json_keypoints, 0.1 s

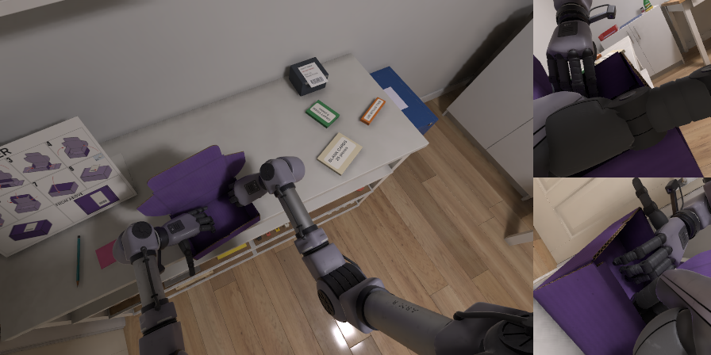R 521 -86 855, 39 12 -91, -14 99 7, 18, tips 16 32 123, 22 65 125, 5 66 125, -12 63 122, -32 64 109. L 465 88 826, -5 -24 -97, -21 95 -23, 73, tips 120 4 40, 24 -84 124, 5 -85 121, -14 -83 119, -42 -112 96. Base. Camera 215 -25 1662, 38 -18 -91, -42 -91 0
{"right": {"points": [473.7, -99.7, 964.7, 523.6, -104.5, 854.0, 518.2, -66.9, 856.5], "thumb": [15.8, 32.4, 123.0], "index": [22.1, 65.4, 125.0], "middle": [5.0, 65.7, 124.5], "ring": [-12.2, 63.3, 121.7], "little": [-31.6, 63.9, 108.9]}, "left": {"points": [470.8, 117.0, 942.2, 455.7, 132.3, 815.3, 474.9, 43.7, 836.5], "thumb": [119.9, 3.6, 39.9], "index": [23.9, -84.3, 124.2], "middle": [5.0, -84.6, 121.0], "ring": [-14.1, -83.0, 119.3], "little": [-42.0, -112.3, 95.9]}, "base": [0.0, 0.0, 0.000]}

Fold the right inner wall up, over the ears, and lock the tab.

{"right": {"points": [462.3, -103.1, 957.9, 528.7, -105.3, 856.2, 523.0, -68.0, 858.7], "thumb": [14.8, 27.4, 125.0], "index": [22.1, 66.4, 126.0], "middle": [5.0, 65.7, 125.5], "ring": [-12.2, 66.3, 121.7], "little": [-32.6, 66.9, 108.9]}, "left": {"points": [468.7, 112.6, 927.9, 450.0, 132.5, 802.3, 470.1, 44.1, 819.0], "thumb": [120.1, 3.6, 40.2], "index": [23.9, -83.4, 124.3], "middle": [5.0, -83.7, 122.1], "ring": [-14.0, -81.7, 120.1], "little": [-42.1, -113.8, 94.4]}, "base": [0.1, 0.0, 0.000]}
